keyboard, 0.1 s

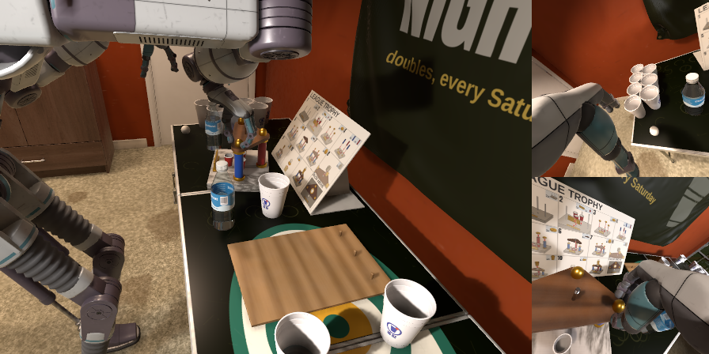R -68 447 962, 1 100 -1, 87 -1 -49, 34, tips 22 31 154, 34 86 154, 9 85 154. L -417 340 1365, 1 100 2, -69 3 -72, 119, tips 21 14 152, 30 -130 154, 6 -130 154. Base. Camera 624, 2 52 86, 100 -5 0

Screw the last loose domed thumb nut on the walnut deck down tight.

R> a1 q12
